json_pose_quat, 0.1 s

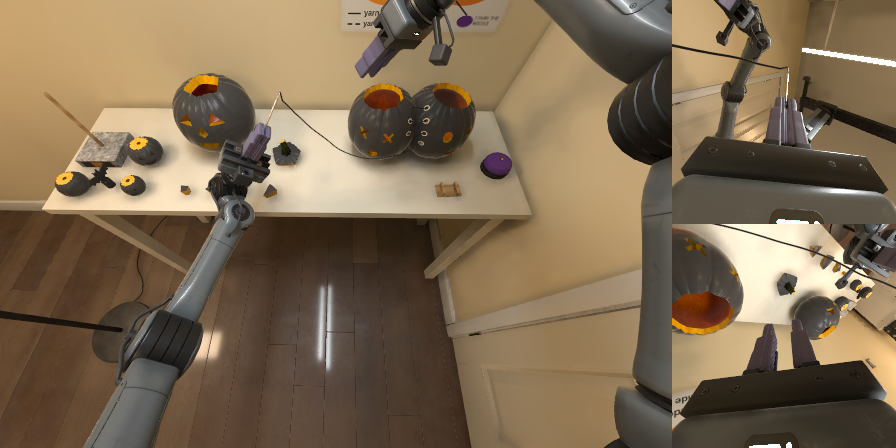R 709 -199 314, 26 51 -82, -45 82 36, 22. L 614 29 280, -12 -58 81, 12 80 59, 2. Base. Camera 222 -15 632, 45 -11 -89, -24 -97 0
{"right": {"position": [0.709, -0.199, 0.314], "rotation": [0.187, -0.193, 0.935, 0.233], "gripper": 0.022}, "left": {"position": [0.614, 0.029, 0.280], "rotation": [0.948, 0.307, -0.040, -0.077], "gripper": 0.002}, "base": [0.000, 0.000, 0.000]}

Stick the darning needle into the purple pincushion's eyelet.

{"right": {"position": [0.692, -0.142, 0.345], "rotation": [0.170, -0.292, 0.885, 0.321]}, "left": {"gripper": 0.000}}
